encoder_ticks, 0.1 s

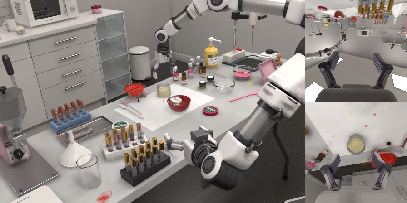R joints 108 45 49 -20 -50 41, 565 -696 115, 3 -10 -99, 95 30 0, 88. L joints 103 2 64 87 -82 -141, 687 52 239, 8 -99 -14, 100 8 1, 91. Torso joints 665. Camera 894 770 717, -16 -88 -45, -97 21 -8
3278,2556,2607,1815,1477,2517,88,3224,2072,2776,3034,1118,447,91,665

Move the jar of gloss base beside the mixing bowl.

done
